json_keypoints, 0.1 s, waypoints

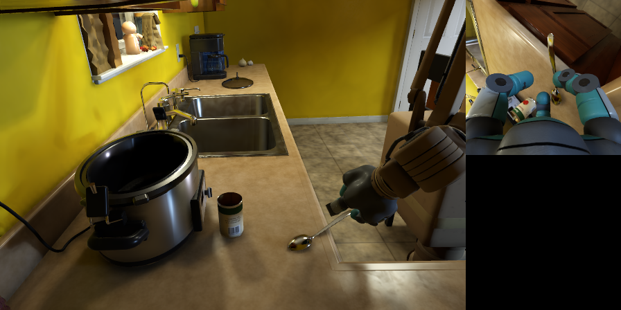R 281 -443 80, -59 -26 -76, 81 -16 -57, 31, tips 0 -26 119, 22 13 119, -22 13 119. Camera 794 -643 446, -90 -5 -43, -3 100 -5
{"arm": {"points": [351.6, -411.5, 171.2, 260.2, -438.9, 94.1, 301.5, -447.0, 65.0], "thumb": [0.0, -26.5, 119.3], "index": [22.5, 13.0, 119.2], "middle": [-22.1, 12.8, 119.3]}}

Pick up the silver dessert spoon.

{"arm": {"points": [355.4, -390.1, 162.2, 259.8, -432.7, 98.0, 294.6, -423.9, 61.1], "thumb": [0.0, -26.7, 119.4], "index": [22.8, 13.0, 119.4], "middle": [-22.5, 12.8, 119.5]}}
